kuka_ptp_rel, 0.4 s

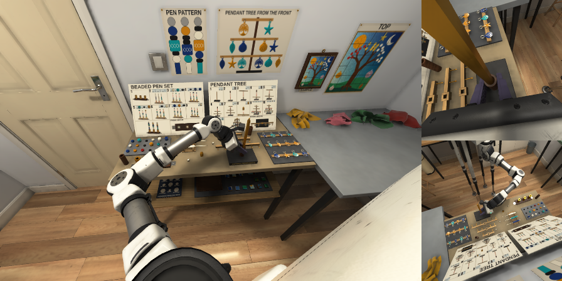R joints -21 75 79 104 79 66 33, 615 -393 62, -25 -65 -71, -93 36 0, 22. Torso joints 525. Base. Camera 246 -37 545, 68 -33 -66, -44 -90 0

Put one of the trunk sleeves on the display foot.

PTP_REL {A1 -0.01, A2 -0.06, A3 0.06, A4 -0.04, A5 0.03, A6 -0.02, A7 0.08}
GRIP(35.9)
